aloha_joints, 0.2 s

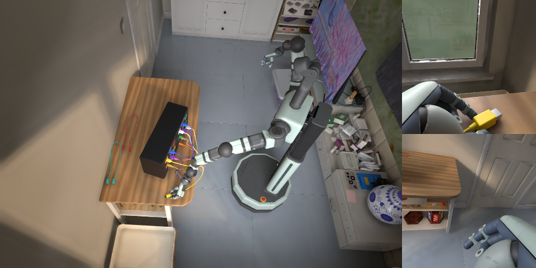R joints 157 6 -75 121 -72 -30 -4, 343 -374 324, -9 51 -85, 97 -17 -20, 21, tips 13 16 104, 13 63 105, 5 37 62, -8 34 56. L joints 78 40 22 40 42 15 85, 495 696 10, 61 46 -64, 61 -79 1, 9, tips 14 -23 104, 13 -53 104, 6 -36 60, -9 -34 53. Torso joints 713. Base. Camera 113 1187 1658, 22 -50 -83, -88 -48 5
[1.360, 0.701, 0.381, 0.694, 0.726, 0.262, 1.488, 0.12, 0.014, -0.023, 0.104, 0.013, -0.053, 0.104, 0.006, -0.036, 0.060, -0.009, -0.034, 0.053, 2.737, 0.108, -1.301, 2.109, -1.263, -0.525, -0.064, 0.26, 0.013, 0.016, 0.104, 0.013, 0.063, 0.105, 0.005, 0.037, 0.062, -0.008, 0.034, 0.056, 0.713, 0.000, 0.000, 0.000]

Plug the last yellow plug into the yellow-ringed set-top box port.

[1.383, 0.723, 0.356, 0.741, 0.676, 0.294, 1.468, 0.10, 0.013, -0.028, 0.104, 0.013, -0.051, 0.104, 0.006, -0.036, 0.060, -0.009, -0.034, 0.054, 2.738, 0.104, -1.300, 2.111, -1.263, -0.525, -0.062, 0.26, 0.013, 0.016, 0.104, 0.012, 0.063, 0.105, 0.005, 0.037, 0.061, -0.008, 0.034, 0.055, 0.713, 0.000, 0.000, 0.000]
